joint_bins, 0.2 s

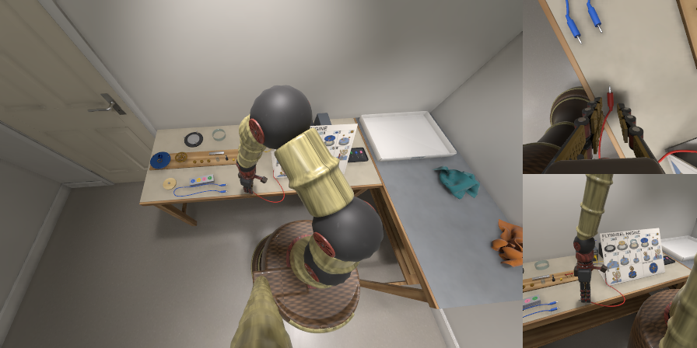R joints -30 15 41 106 0 17 -38, 412 219 37, 1 0 -100, 93 -38 0, 26. Torso joints 257. Base. Camera 39 189 928, 45 -4 -89, -8 -100 0

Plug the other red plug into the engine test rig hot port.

128 130 129 127 128 126 126 51 128 128 128 128
